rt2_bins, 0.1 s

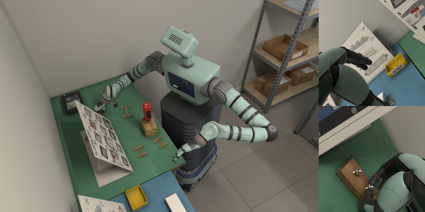R 473 -408 10, -2 -20 -98, 94 -33 5, 1, tips 14 28 90, 16 47 91, 5 37 59. L 463 267 149, 43 -12 -89, -86 23 -45, 81, tips 13 10 103, 18 -89 104, 3 -89 105. Base. Camera 985 637 1165, -51 -48 -71, -66 75 -4

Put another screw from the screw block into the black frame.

0 128 128 129 128 128 128 255 128 128 128 128 128 128 128 128 128 128 128 128 128 128 128 0 128 128 128 128 128 128 128 128 128 128 128 128
